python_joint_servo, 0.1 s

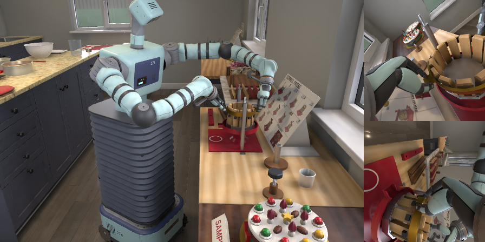R joints 70 31 -54 103 -125 59 106, 487 97 165, 56 34 -75, -50 86 2, 3, tips 12 29 104, 13 52 105, 5 38 53. L joints 92 55 -85 64 -65 66 120, 624 179 164, -16 -9 -98, -50 86 0, 4, tips 14 -28 104, 14 -51 105, 5 -38 52. Torso joints 203. Base. Camera 1031 -1043 629, -52 76 -39, 83 56 -2
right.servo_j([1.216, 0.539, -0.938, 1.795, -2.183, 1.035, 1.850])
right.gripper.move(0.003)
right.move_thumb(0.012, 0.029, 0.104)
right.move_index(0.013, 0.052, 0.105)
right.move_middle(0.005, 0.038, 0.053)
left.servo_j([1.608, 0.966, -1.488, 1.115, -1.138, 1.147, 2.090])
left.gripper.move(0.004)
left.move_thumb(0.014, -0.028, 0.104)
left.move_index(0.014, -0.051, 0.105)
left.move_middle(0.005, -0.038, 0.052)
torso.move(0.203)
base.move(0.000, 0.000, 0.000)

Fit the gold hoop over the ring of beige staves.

right.servo_j([1.207, 0.536, -0.943, 1.792, -2.188, 1.029, 1.847])
right.gripper.move(0.000)
right.move_thumb(0.012, 0.043, 0.099)
right.move_index(0.015, 0.039, 0.100)
right.move_middle(0.005, 0.038, 0.052)
left.servo_j([1.600, 0.963, -1.488, 1.114, -1.137, 1.139, 2.089])
left.gripper.move(0.000)
left.move_thumb(0.016, -0.043, 0.099)
left.move_index(0.016, -0.036, 0.099)
